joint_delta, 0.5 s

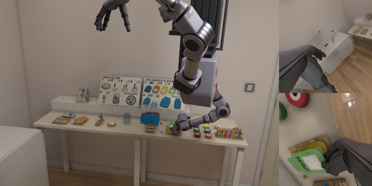R joints -37 10 99 -35 -44 -102, 233 -459 924, 64 -73 -25, -18 18 -97, 0, tips 15 44 122, 21 55 124, 5 54 123, -12 43 55, -28 40 51. L joints 25 136 69 -43 93 166, 293 484 1753, 0 0 -100, -100 0 0, 96, tips 15 12 123, 26 -105 124, 5 -106 125, -16 -106 122, -40 -102 103. Torso joints 754. Base. Camera -166 1358 1783, 35 -89 -29, -93 -37 2

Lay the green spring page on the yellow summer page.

R504504502525498514500t504525487i499483492m500489494r500500500l500499501 B500500500
